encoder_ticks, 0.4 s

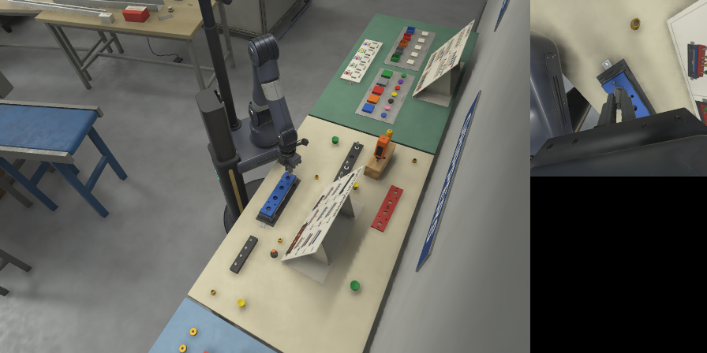R joints 88 18 129 0 33 -109, 70 -238 117, 0 0 -100, 36 -93 0, 11. Torso joints 577. Base. Camera -300 -1101 1356, 17 57 -81, 92 -39 -9
3047,2247,3520,2052,2426,806,11,577,0,0,2048

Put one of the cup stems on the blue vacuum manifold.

3061,2292,3530,2037,2370,792,0,577,0,0,2048
